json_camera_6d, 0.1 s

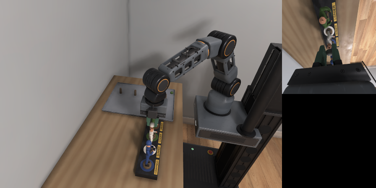R 47 109 692, -2 82 58, 98 13 -15, 19. Base. Camera 683, 3 -81 -58
{"arm": {"position": [0.047, 0.109, 0.692], "rotation": [0.195, -0.563, 0.803, 0.980, 0.132, -0.146], "gripper": 0.019}, "base": [0.000, 0.000, 0.000]}

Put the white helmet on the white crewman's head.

{"arm": {"position": [0.047, 0.109, 0.693], "rotation": [0.194, -0.562, 0.804, 0.981, 0.132, -0.145], "gripper": 0.000}, "base": [0.000, 0.000, 0.000]}
